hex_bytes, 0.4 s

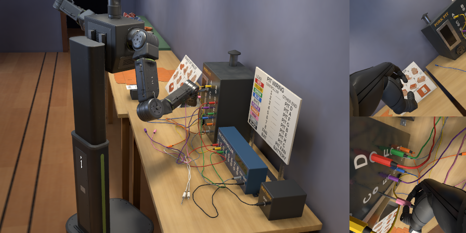R 157 761 1912, 22 6 97, -6 100 -5, 3, tips 14 28 90, 15 47 92, 6 38 53, -8 36 47, -19 35 43. L -216 641 2287, 33 94 7, -92 34 -21, 13, tips 14 -22 90, 14 -58 92, 5 -37 62, -8 -34 55, -18 -33 50. Base. Camera 994, 2 42 91, 100 -5 0

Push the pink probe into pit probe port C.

7F681E804800800800FF3800800800800800800800800800800800800800800800800800800800800800D59800800800800800800800800800800800800800800800800800800
